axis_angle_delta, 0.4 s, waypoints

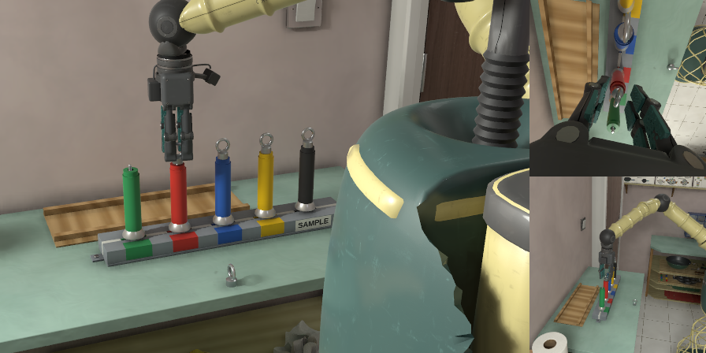R 774 118 204, 0 0 -100, -98 18 0, 38. Base. Camera -543 507 709, 85 -37 -38, -39 -92 2

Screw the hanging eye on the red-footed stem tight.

position: 0.0 -0.1 0.0; rotation: 0.00 0.00 1.00 42.9
base: 0.0 0.0 0.0
